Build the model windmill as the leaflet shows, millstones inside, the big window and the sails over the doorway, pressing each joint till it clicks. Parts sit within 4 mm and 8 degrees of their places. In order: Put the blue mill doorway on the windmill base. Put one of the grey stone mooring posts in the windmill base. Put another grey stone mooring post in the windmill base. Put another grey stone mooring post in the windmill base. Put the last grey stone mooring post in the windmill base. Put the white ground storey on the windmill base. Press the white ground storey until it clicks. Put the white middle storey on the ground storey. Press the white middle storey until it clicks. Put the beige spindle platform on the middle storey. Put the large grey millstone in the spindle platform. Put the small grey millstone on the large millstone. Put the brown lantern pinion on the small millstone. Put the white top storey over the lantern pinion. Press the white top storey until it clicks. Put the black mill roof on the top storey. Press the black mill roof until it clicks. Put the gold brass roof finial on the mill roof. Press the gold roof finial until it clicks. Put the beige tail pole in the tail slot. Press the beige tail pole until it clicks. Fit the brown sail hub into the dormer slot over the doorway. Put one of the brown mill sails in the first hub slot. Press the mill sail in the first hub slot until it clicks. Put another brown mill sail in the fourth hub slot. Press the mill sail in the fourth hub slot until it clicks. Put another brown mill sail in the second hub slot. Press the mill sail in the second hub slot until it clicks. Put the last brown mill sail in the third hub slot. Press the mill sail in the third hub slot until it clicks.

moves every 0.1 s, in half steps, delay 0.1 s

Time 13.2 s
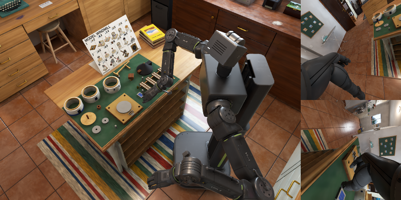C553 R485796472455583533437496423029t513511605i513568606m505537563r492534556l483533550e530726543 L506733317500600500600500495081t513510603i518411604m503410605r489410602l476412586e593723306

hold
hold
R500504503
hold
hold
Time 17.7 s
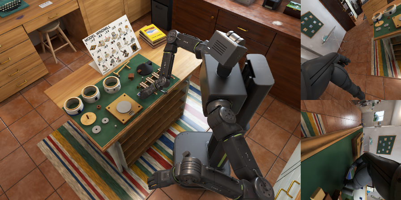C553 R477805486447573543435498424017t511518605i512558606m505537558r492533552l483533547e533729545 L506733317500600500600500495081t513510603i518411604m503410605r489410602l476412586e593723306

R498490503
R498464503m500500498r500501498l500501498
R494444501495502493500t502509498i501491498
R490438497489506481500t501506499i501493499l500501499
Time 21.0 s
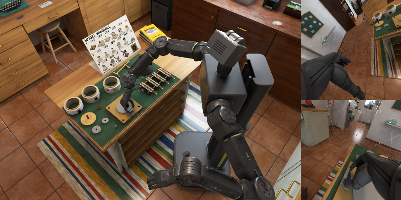C553 R461789446533591477430508429017t511518605i513558606m505536556r492535550l482534545e512725523 L506733317500600500600500495081t513510603i518411604m503410605r489410602l476412586e593722306

R494506498
R494504501495500503500
R498504503492500507500
R502506507488500511500
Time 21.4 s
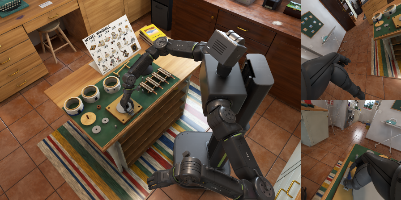C553 R460790446533591476430507429017t511518605i513558606m505536556r492535550l482534545e512726522 L506733317500600500600500495081t513510603i518411604m503410605r489410602l476412586e593722306

R501506508488500511500
R503506505489500507500
R500506503490500500500
R496504505487500490500
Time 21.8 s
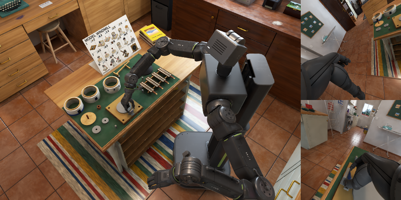C553 R461790446527592471430498429017t511518605i513558606m505536556r492535550l482534545e515728526 L506733317500600500600500495081t513510603i518411604m503410605r489410602l476412586e593722306

R491504508484498482500
R488506511479498478500
R487506513477500477500
R487508513479500478500t502507499r500500501l500500501
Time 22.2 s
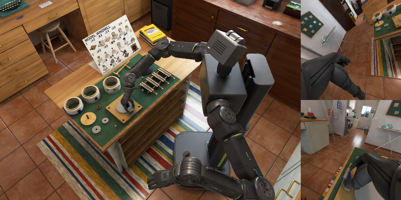C553 R461790447535586463430498428017t511518605i513558606m505536556r492535550l482534545e516733525 L506733317500600500600500495081t513510603i518411604m503410605r489410602l476412586e593722306

R486508512479500478500
R486510512479500478500
R486510512481500479500
hold
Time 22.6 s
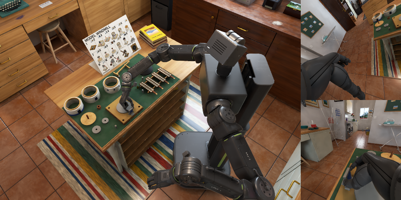C553 R459790448545576453430498429017t512518605i513558606m505536556r492535551l482534546e516739521 L506733317500600500600500495081t513510603i518411604m503410605r489410602l476412586e593722306

R493504505493500492500
hold
hold
hold
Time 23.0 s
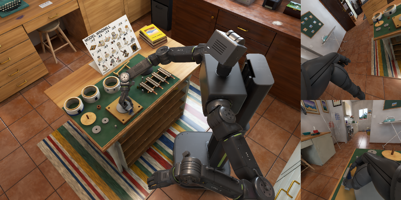C553 R458791449550570449430498429017t512518605i513558606m505536556r492535551l482534546e515741518 L506733317500600500600500495081t513510603i518411604m503410605r489410602l476412586e593722306

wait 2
Rt500507499m500500501
hold
R495506503
hold
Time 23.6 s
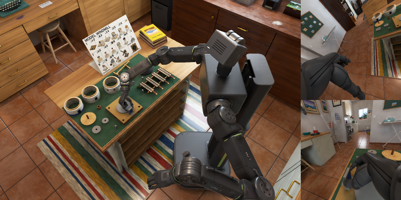C553 R458791449550570449430498429017t512518605i513558606m505536557r492535551l482534546e515741518 L506733317500600500600500495081t513510603i518411604m503410605r489410602l476412586e593722306

hold
hold
R496510502501498498500
R496514502500498497500
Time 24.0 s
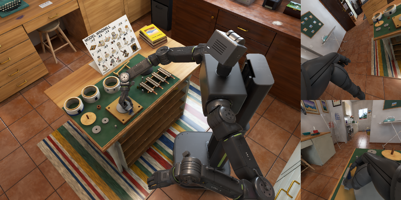C553 R458791449550570449430498429017t512518605i513558606m505536557r492535551l482534546e515741518 L506733317500600500600500495081t513510603i518411604m503410605r489410602l476412586e593722306

R496514502500498497500
hold
hold
hold
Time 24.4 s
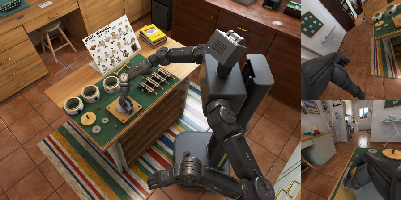C553 R458792449551569449430499428017t512518605i513558606m505536557r492535551l482534546e514742517 L506733317500600500600500495081t513510603i518411604m503410605r489410602l476412586e593722306

Rt499506499i500494499
R496504502t500502500i500498500
Rt500499500i500501500
Rt500499500i500501500
Rt500498500i500502500
Rt500498500i500503500
Rt500495500i500507500m500500501r500500501l500500501
Rt500496500m500500503r500500502l500499502
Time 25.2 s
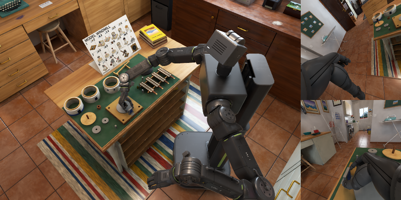C553 R458792449551569449430499428022t512515605i513562606m505536557r492535551l482534546e514742517 L506733317500600500600500495081t513510603i518411604m503410605r489410602l476412586e593722306

Rt500498500m500500504r500499503
Rt501500500i500501500l501499502
R495500503t501498500i500502500m500500502r500500502
R492488507l500500501
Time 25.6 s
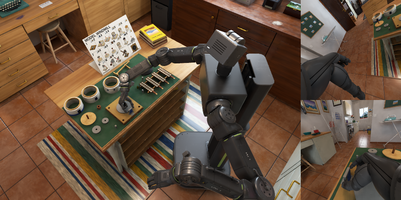C553 R458792449551569449430499428027t512512605i513567606m505536561r492534554l482533548e514742517 L506733317500600500600500495081t513510603i518411604m503410605r489410602l476412586e593722306

R491472508r500500501l500500501e492474517
R488458511
R487454513
R487458510
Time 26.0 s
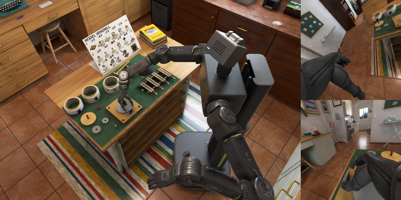C553 R457787450551569449430499428029t513510605i512568606m505536562r492534555l482533550e514739519 L506733317500600500600500495081t513510603i518411604m503410605r489410602l476412586e593723306

R491470508
R493482505
hold
R495502503
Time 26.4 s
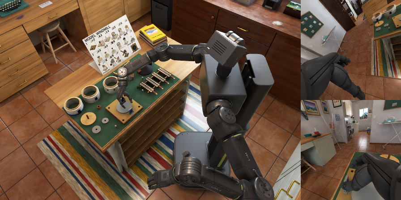C553 R456781451551569449430499428029t513510605i512568606m505536562r492534555l482533550e513736520 L506733317500600500600500495081t513510603i518411604m503410605r489410602l476412586e593723306

hold
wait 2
Rt500499500i500502500m500500502
Rt500494500i502508500m499502513
Rt500486500i505515500m499512531
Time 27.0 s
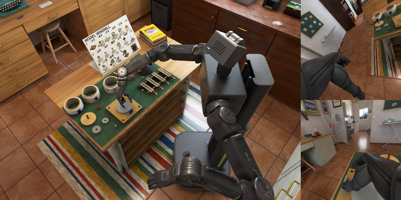C553 R456781452551569449430499428030t513510605i512569606m505536562r492534555l482533550e513735520 L506733317500600500600500495081t513510603i518411604m503410605r489410602l476412586e593723306

Rt500482499i506516499m499538539
Rt500485498i505512498m501549528
Rm501539511
Rm501521501
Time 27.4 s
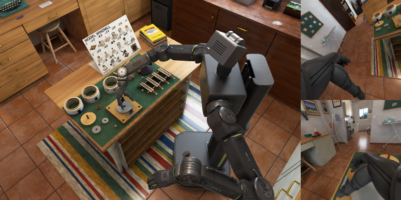C553 R456781452551569449430499428073t513492604i518587605m504569605r492534555l482533550e513736520 L506733317500600500600500495081t513510603i518411604m503410605r489410602l476412586e593723306

hold
Rt500501500i501499500m500499499
R491504521504502501500t500506501i501493501m500492500
R484504546511506506500t500512501i500488501m500488500
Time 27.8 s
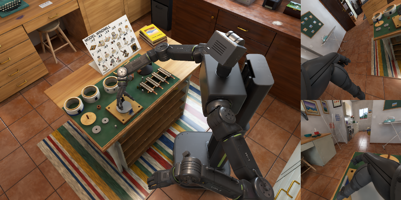C553 R456781452551569449430499428081t513490603i520588605m505589605r492534555l482533550e513736520 L506733317500600500600500495081t513510603i518411604m503410605r489410602l476412586e593723306

R474502577518512509500t500515501i500487500m500488500
R466498603523516513500t500513500i500489500m500488500
R462494621526518516500t500512500i500489500m500488500e520456552
R462492628526518516500t500513500i500488500m500488500
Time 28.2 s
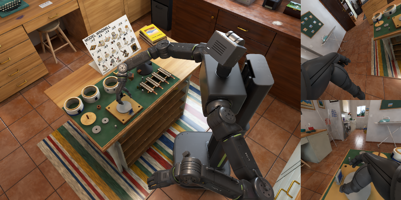C553 R453781462545576453426502432056t513505605i520573605m505574605r492534555l482533550e515733525 L506733317500600500600500495081t513510603i518411604m503410605r489410602l476412586e593723306

R459490631526518516500t500512500i500488500m500489500
R458490630526518516500t500509499i500497500m500497499
R458494630526518516500t500498500i500499500m500499500
R458498630528518517500t500501500i500498500m500498500e514472527
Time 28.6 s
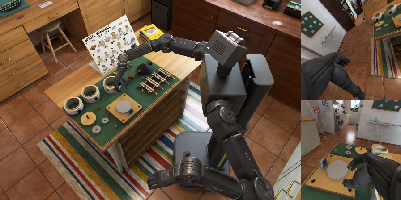C553 R446779485533586461419504441029t513519604i520561605m505561605r492534555l482533550e519727532 L506733317500600500600500495081t513510603i518411604m503410605r489410602l476412586e593723306

R456506632528518517500t501514497i499490498m500492498r500500499l500500499e514474521
R458514630529518518500t500499500i500499500m500499500r500500499l501500500e509480517
R459524628529520518500t500499500i500501500m500500501r500500501e512488514
R460536624531522519500m500502501r500500501l500500501e508496512
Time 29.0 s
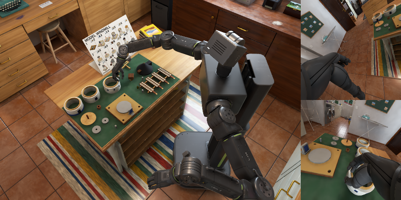C553 R440779507520594472413505451018t513525603i519556605m505557604r492534555l482533549e520724535 L506733317500600500600500495081t513510603i518411604m503410605r489410602l476412586e593723306

R464550609533522519500
R469562590535522520500
R476562563531520519500
R483556538524516514500
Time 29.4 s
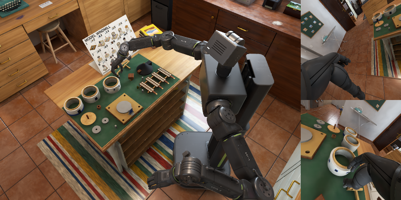C553 R434786526507599489407503464026t513520604i520559605m505559605r492534556l482533550e521726535 L506733317500600500600500495081t513510603i518411604m503410605r489410602l476412586e593723306

R489540517515510510500
hold
hold
hold
